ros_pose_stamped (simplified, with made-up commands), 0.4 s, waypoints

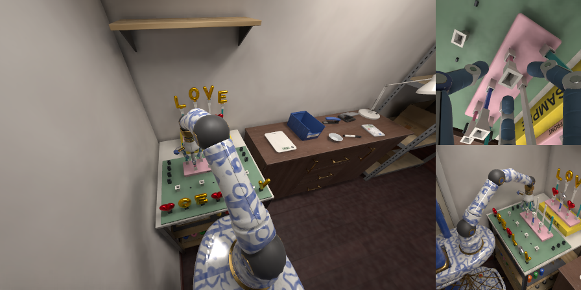R 582 137 157, -2 0 -100, 100 -1 -2, 55, tips 0 -36 147, 30 17 146, -31 17 146. Base. Head -14 45. Camera 19 131 813, 68 -17 -71, -24 -97 0
pose: {position: {x: 0.5824, y: 0.1369, z: 0.1573}, orientation: {x: -0.709, y: -0.705, z: 0.009, w: 0.008}}
gripper: {position: 0.0547}
thumb: {thumb_x: 0.0000, thumb_y: -0.0363, thumb_z: 0.1469}
index: {index_x: 0.0302, index_y: 0.0173, index_z: 0.1460}
middle: {middle_x: -0.0306, middle_y: 0.0170, middle_z: 0.1464}
base: {forward: 0.0000, left: 0.0000, turn_left: 0.000}
head: {pan: -0.245, tilt: 0.787}

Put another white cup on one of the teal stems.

pose: {position: {x: 0.5301, y: 0.1714, z: 0.1597}, orientation: {x: -0.709, y: -0.705, z: 0.006, w: 0.004}}
gripper: {position: 0.0548}
thumb: {thumb_x: 0.0000, thumb_y: -0.0360, thumb_z: 0.1469}
index: {index_x: 0.0307, index_y: 0.0178, index_z: 0.1461}
middle: {middle_x: -0.0305, middle_y: 0.0176, middle_z: 0.1463}
base: {forward: 0.0000, left: -0.0001, turn_left: 0.000}
